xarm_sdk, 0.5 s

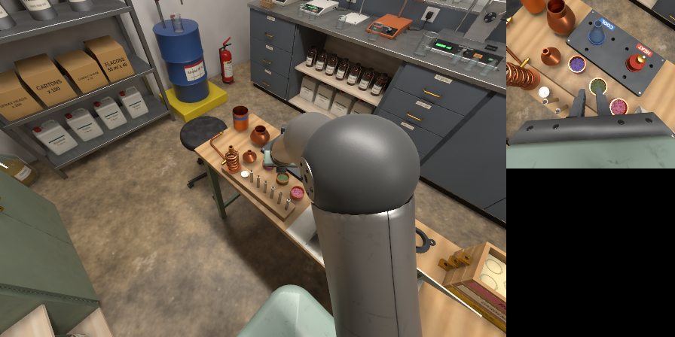R 394 481 154, 38 29 -88, 67 -74 4, 18. Base. Head 46 53. Camera -15 203 766, 42 43 -80, 71 -70 0
arm.set_servo_cartesian([393.6, 480.9, 153.6, 177.1, -28.6, 43.5])
arm.set_gripper_position(139)
base.move(0.0, 0.0, 0.0)
head.move(45.6, 52.8)

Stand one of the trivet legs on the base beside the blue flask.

arm.set_servo_cartesian([329.6, 447.3, 148.4, 180.1, -37.8, 32.8])
base.move(0.0, -0.2, 0.0)
